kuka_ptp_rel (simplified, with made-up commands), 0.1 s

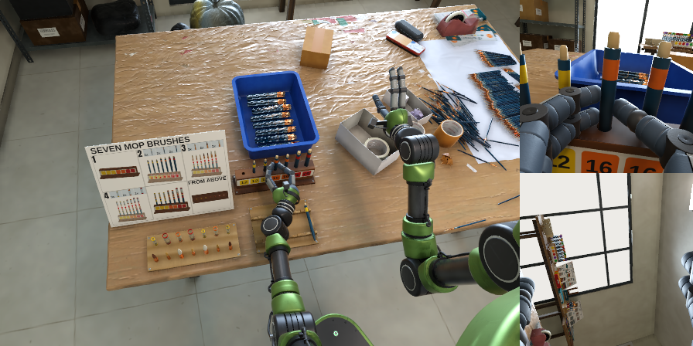R joints 25 5 131 0 -70 0, 598 -462 1159, 88 -41 26, -23 11 97, 126, tips 0 -75 146, 12 74 147, -12 74 147. L joints -29 20 55 115 -33 -29, 690 -158 859, 94 -33 0, -33 -94 0, 8, tips 0 13 145, 12 -12 146, -12 -12 147. Torso joints 583. Base. Camera 195 296 1912, 41 -32 -85, -57 -82 3

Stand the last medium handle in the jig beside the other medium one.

L: GRIP(7.1)
L: SET_thumb({thumb_x 0.0, thumb_y 5.6, thumb_z 2.0})
L: SET_index({index_x 0.0, index_y -5.5, index_z 2.0})
L: SET_middle({middle_x 0.0, middle_y -6.5, middle_z 2.0})
